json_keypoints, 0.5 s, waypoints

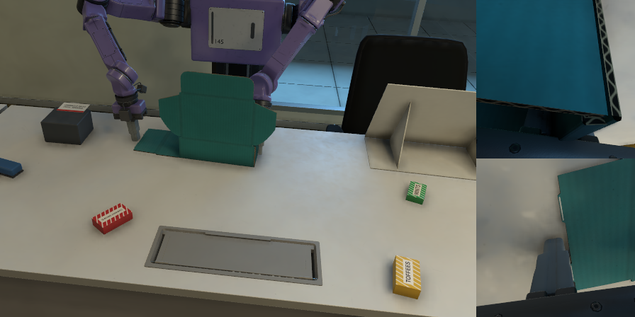R 491 -289 753, 1 11 -99, 9 99 11, 0. L 544 109 766, 54 -2 -84, 7 100 3, 15. Base. Camera 1692 118 1483, -84 -5 -55, -8 100 4
{"right": {"points": [489.8, -302.7, 872.2, 490.3, -299.2, 751.9, 492.1, -279.4, 754.1]}, "left": {"points": [479.0, 111.4, 866.9, 545.3, 126.5, 766.5, 542.8, 92.0, 765.7]}, "base": [0.0, 0.0, 0.000]}

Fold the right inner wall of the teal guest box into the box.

{"right": {"points": [492.7, -278.4, 867.9, 491.1, -288.2, 747.9, 492.9, -267.9, 748.0]}, "left": {"points": [480.9, 110.2, 853.3, 549.3, 124.8, 754.5, 547.0, 92.8, 753.4]}, "base": [0.0, 0.0, -0.001]}
